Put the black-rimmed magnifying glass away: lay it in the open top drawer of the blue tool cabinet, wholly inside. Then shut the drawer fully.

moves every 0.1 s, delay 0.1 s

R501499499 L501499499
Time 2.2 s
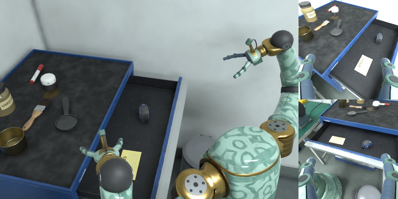C542 R569630436414550490486496599083t500451596i500549597e636663443 L471635358468548582594506533083t500550596i500451597e493663284

Lt500502499i500498499
Lt500509496i500491496
Lt500517489i500483489
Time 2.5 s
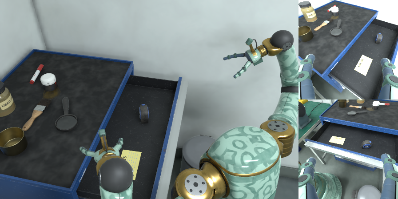C542 R569629436414550490486496599083t500451596i500549597e636663443 L471635358468548582594506533083t500552595i500448596e492663284

Lt500520485i500480485
Lt500515486i500484486
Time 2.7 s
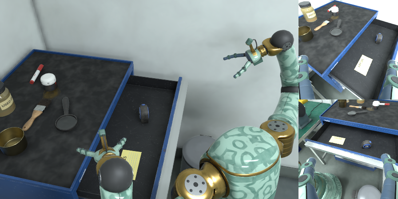C542 R569629436414550490486496599083t500451596i500549597e636663443 L471635358468548582594506533083t500565587i500437589e492663284

hold
Lt500503496
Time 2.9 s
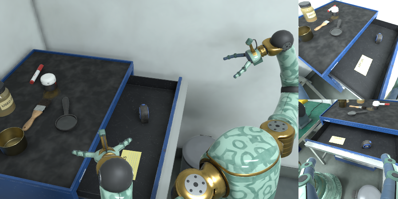C542 R569629436414550490486496599083t500451596i500549597e636663443 L471635358468548582594506533083t500571581i500431584e492663284

hold
hold
L491508508501504499500t500495504i500509507
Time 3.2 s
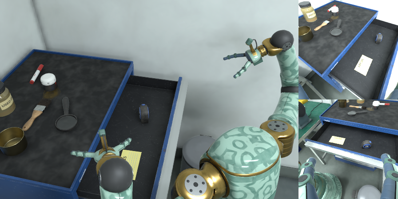C542 R569629436414550490486496599083t500451596i500549597e636663443 L471635358468548582594506533083t500569583i500428581e492663284

L481516518501508498500t500490508i500512510
L475520526500511497500i500512509
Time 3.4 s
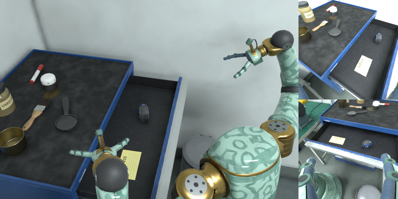C542 R569629436414550490486496599083t500450596i500549597e636663443 L468637360472548583595505530083t500567584i500431584e492663284

L472522531499513496500i500506504
L471523535498512497500t500493504i500516508
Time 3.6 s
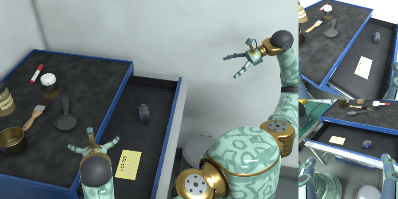C542 R569629436414550490486496599083t500450596i500549597e636663443 L461643369483549586598502518083t500560590i500439590e487663288

L471523538496510498500t500498501i500504502
L471522539496508499500
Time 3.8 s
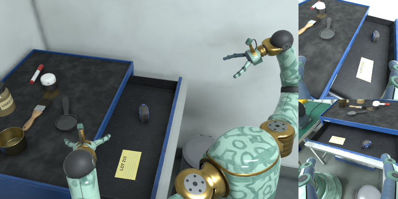C542 R569629436414550490486496599083t500450596i500549597e636663443 L456647375489551586599501512083t500557592i500445593e484662290

L471522539496506500500t500501500
R501500499 L472522539496505500500i500498499
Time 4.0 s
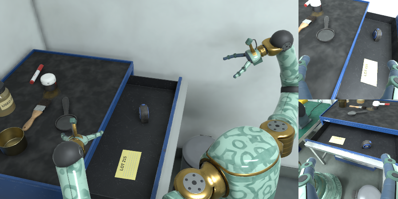C542 R569630436414550490486496599083t500450596i500549597e636663443 L450652383494553584600500507083t500557592i500445593e478660296

L472522540497505500500
L472522539497504500500
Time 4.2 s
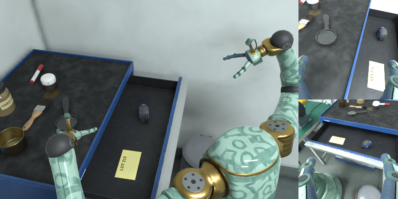C542 R569630436414550490486496599083t500450596i500549597e637663443 L443657392498556583600500503083t500558592i500444592e472660304

L472522538497503500500
L474520536497503500500
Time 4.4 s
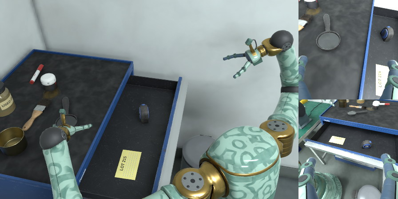C542 R569630436414550490486496599083t500450596i500549597e637663443 L437662400500558582600500500083t500557592i500443592e467660312

L476518534497503500500e488502542
L479517531498502501500e491500540
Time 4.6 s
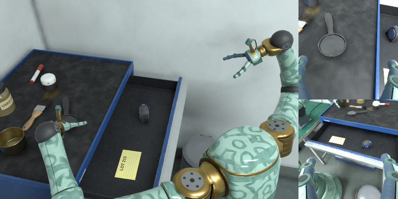C542 R569630436414550490486496599083t500450596i500549597e637663443 L431667408503560580600499497083t500557592i500443592e464661321

L481515527498502501500
L483513523
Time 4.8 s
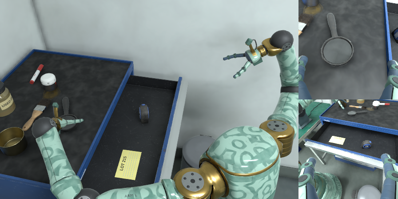C542 R569630436414550490486496599083t500450596i500549597e637663443 L427671415504561579600500496083t500557592i500443592e462661330

L486510519499501500500
L493505511
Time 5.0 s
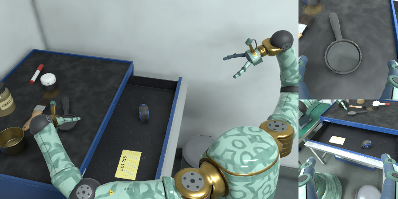C542 R569630436414550490486496599083t500450596i500549597e636663443 L423673420505562578600500494083t500557592i500443592e461662337

L499501503
hold
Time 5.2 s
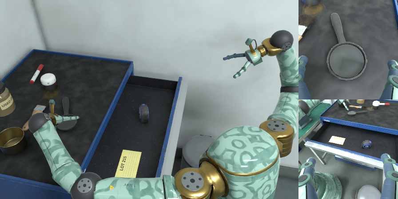C542 R569630436414550490486496599083t500450596i500549597e637663443 L422674422505562578600500494083t500557592i500443592e461662342

hold
hold
hold
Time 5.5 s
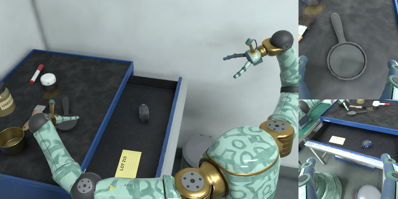C542 R569630436414550490486496599083t500450596i500549597e637663443 L422674422505562578600500494083t500557592i500443592e461662342

hold
L502498498
hold
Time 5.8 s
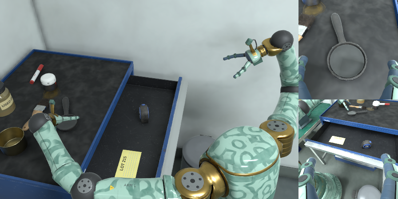C542 R569630436414550490486496599083t500450596i500549597e637663443 L422674422505562578600500494083t500557592i500443592e461662342

hold
hold
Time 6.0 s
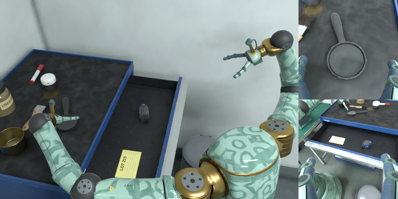C542 R569630436414550490486496599083t500450596i500549597e637663443 L422674421505562578600500494083t500557592i500443592e461662342

L501510505
L502520511
